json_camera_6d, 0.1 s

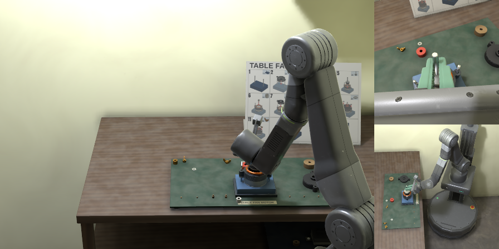R 216 88 1931, 22 13 97, 96 12 -24, 7. Camera 1965, 0 -89 -46
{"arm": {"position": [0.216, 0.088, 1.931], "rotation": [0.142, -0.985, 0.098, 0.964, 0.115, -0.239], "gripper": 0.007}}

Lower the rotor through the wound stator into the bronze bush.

{"arm": {"position": [0.216, 0.097, 1.935], "rotation": [0.141, -0.985, 0.097, 0.964, 0.115, -0.239], "gripper": 0.000}}
